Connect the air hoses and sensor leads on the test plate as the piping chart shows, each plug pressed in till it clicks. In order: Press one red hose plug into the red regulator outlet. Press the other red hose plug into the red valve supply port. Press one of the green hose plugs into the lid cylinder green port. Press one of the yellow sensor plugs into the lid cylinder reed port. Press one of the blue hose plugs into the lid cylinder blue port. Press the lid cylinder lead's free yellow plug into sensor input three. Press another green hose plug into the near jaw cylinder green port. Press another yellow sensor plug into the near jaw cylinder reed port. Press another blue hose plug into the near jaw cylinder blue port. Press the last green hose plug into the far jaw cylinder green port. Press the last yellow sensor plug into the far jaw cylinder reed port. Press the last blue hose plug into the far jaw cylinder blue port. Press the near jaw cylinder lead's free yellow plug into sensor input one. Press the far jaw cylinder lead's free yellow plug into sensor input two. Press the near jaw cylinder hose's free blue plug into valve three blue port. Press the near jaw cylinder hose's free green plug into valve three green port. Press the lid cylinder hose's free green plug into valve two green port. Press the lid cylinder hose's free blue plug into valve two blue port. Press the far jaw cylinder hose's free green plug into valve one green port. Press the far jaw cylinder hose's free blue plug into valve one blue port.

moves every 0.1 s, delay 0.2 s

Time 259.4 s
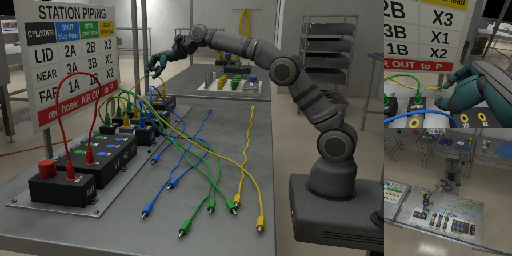C518 R463547542455580461424489564011t514522604i513557606m505536560e570536508

R548508518519494487500m500501501
R548508518519494487500
R548508519519494487500
R549509519520494487500
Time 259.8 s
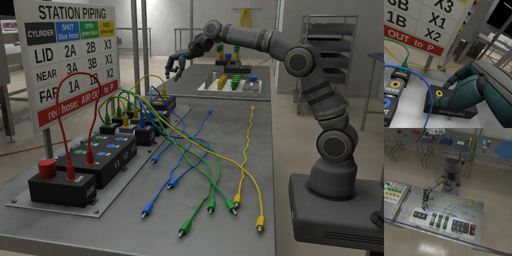C518 R483550551472594481417486555012t513522605i513556606m505536562e581529505

R550509519519494487500
R551509519519493488500
R551510519519493488500
R552511520519494487500
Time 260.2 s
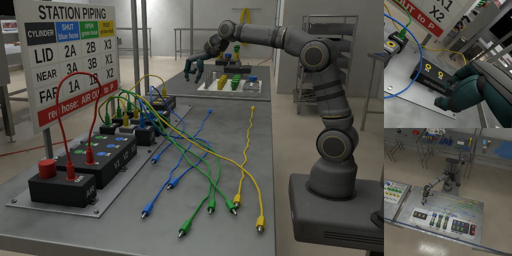C518 R499553557485599500412487546012t513522605i513556606m505537562e590524500

R552511520519494487500
R554512521519494487500
R555512521519494488500
R557514521519494488500
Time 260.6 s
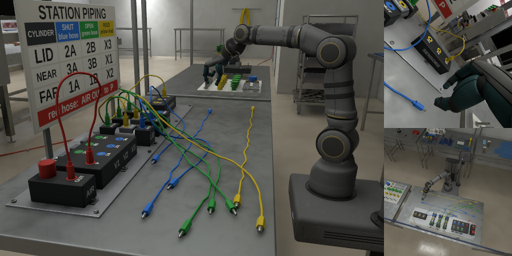C518 R517556565498597522407490536012t513522605i513556606m505537562e600521494

R558514522519494488500
R559515523519494487500
R558516523519495487500
R552523520517495489500
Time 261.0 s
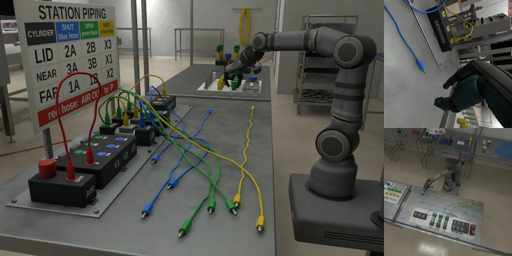C518 R541561574510587548404496526012t513522605i513556606m505537562e610521488

R544529517514496491500
R528533511509497494500
R515530506505499496500
R504521502
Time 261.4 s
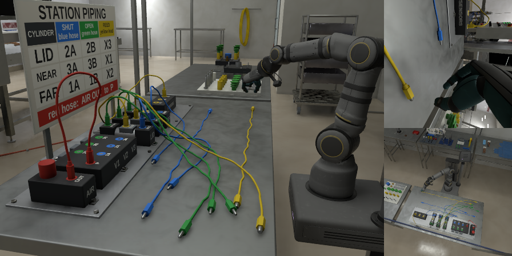C518 R557568581516576564402503521012t513522605i513556606m505537562e618522483

hold
hold
hold
hold
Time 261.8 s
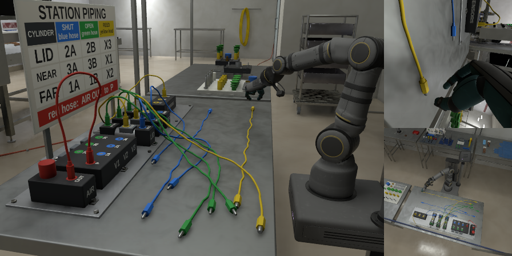C518 R561576583518572567402505520012t513522605i513556606m505537562e618522483

hold
hold
R498500501
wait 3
R500500500
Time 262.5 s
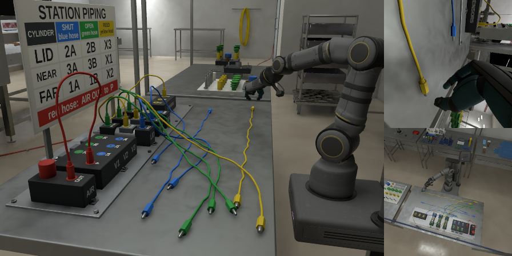C518 R561576583518572567402505520012t513522605i513556606m505537562e618522483

hold
R499506500
R497515500
R497523500
R498526501501500500500
R499524503
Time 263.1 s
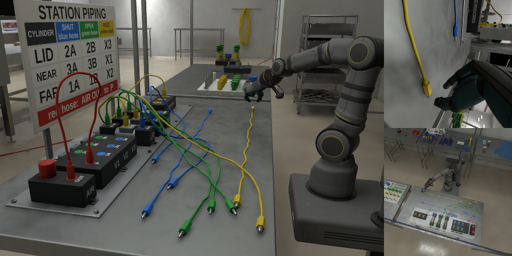C518 R560579583518572567402505520012t513522605i513556606m505537562e618522484

R500519504
R500512503
hold
hold
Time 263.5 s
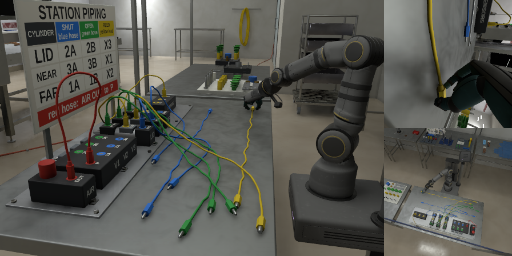C518 R560586584517571568402505520011t513522605i513556605m505537562e616521486

hold
Rt500506500i501494500
hold
R500504502t500506500i501494500
Rt500506499i501492499
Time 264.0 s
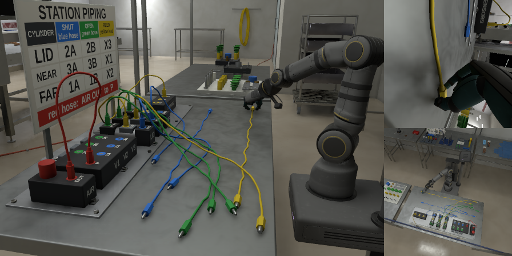C518 R560587584517571568402504520010t513523605i512556606m505537562e616521487

R501504502i501492499
Rt500506498i501492498
Rt501514495i503483494m500500498
Rt503522491i505476489m500500497
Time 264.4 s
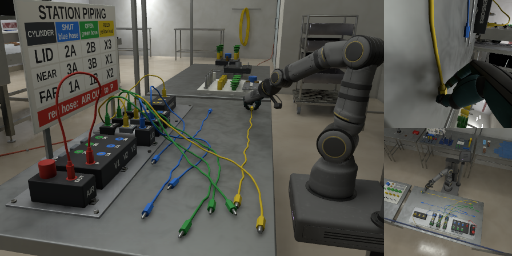C518 R560586584517571568402504520004t513528605i512553606m505537562e616521487

Rt503522490i505474488
Ri505475489m500500497
R501498500
R501486498498501499500t502521491m500500497
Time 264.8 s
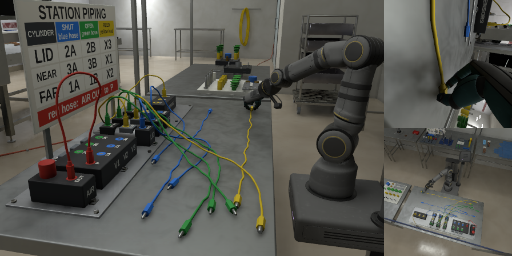C518 R560587584517571568402504520001t513531604i513552606m505537560e616521487

R498472494496501501500
R493459488492502503500t500515494i503482493m500500497
R489457483488503505500t500510497i502488496
R486462479483504507500m500500498
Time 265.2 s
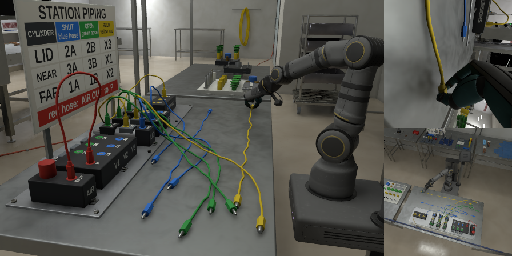C518 R560583583518572567402505520001t514530604i513551606m506537557e617521485

R484468477481504508500t500513495i502486495m500500498
R483472476479504509500t501516494i503484494
R483473476479504509500t501518493i503482493m500501498
R484473476479504509500t501520492i504480492
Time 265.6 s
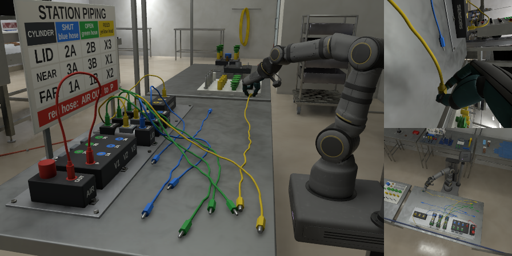C518 R557571577515582555403502523002t513529605i513551606m506537555e618522482

R484473476479504509500t501522491i504478490
R484473476479504509500t502523490i505477490
R484474476479504509500
R484474476479504509500
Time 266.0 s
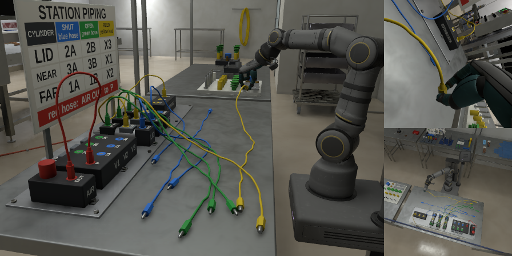C518 R550560566506596529404498529002t513530604i513551606m506538552e617522484

R483474477479505509500
R480475477479505509500
R476477477479504509500
R470478477480504509500
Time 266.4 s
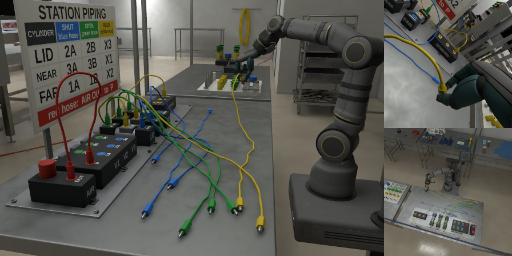C518 R544551557497600504406495535002t513530604i513550606m506538552e615521486

R462481478481504509500
R454483479482504508500
R449487482484503507500
R447491485486503506500
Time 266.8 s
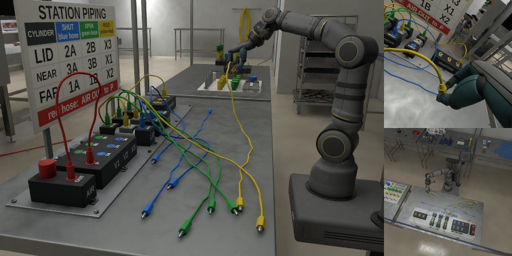C518 R536544549487598483409495540002t513530604i513550606m506538552e611521489

R446494487488502506500
R446496489490502505500
R446498491492502505500
R446499492492502504500
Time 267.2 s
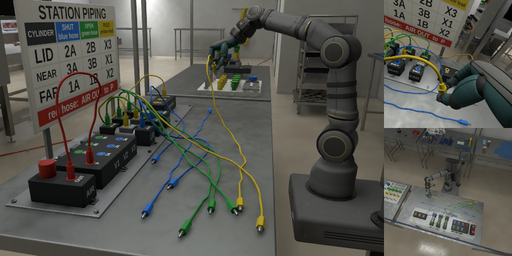C518 R518539541479591465411497545002t513530604i513550606m506538552e602521494

R446499492492502504500
R446499491492502504500
R446499491493502504500
R446499491493502504500
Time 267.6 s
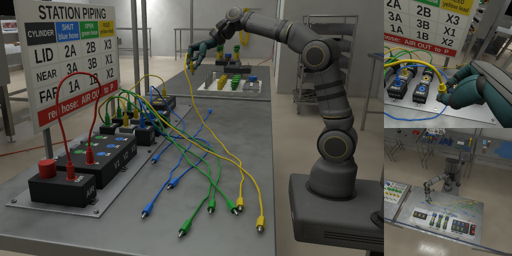C518 R497538537473585455412498547002t513530604i513550606m506538552e590524500

R447499492493502504500
R450499493493502504500
R453502494493502504500
R457510495492502504500
